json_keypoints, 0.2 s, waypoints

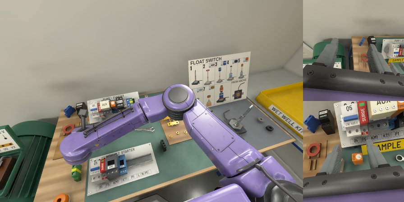R 507 150 108, 83 0 -56, 0 -100 0, 54. L 534 446 367, 75 -15 -64, -20 -98 0, 64. Base. Camera 128 -23 588, 67 -19 -72, -28 -96 0
{"right": {"points": [407.5, 150.6, 175.3, 507.0, 187.4, 108.0, 506.8, 113.1, 108.1]}, "left": {"points": [443.6, 463.9, 444.3, 525.7, 404.9, 367.3, 542.1, 487.0, 367.4]}, "base": [0.0, 0.0, 0.000]}

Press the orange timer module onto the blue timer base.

{"right": {"points": [404.7, 147.5, 155.3, 504.1, 184.4, 87.8, 503.9, 110.0, 87.9]}, "left": {"points": [443.4, 464.5, 444.1, 525.6, 405.5, 367.2, 541.9, 487.6, 367.2]}, "base": [-0.1, 0.0, 0.001]}
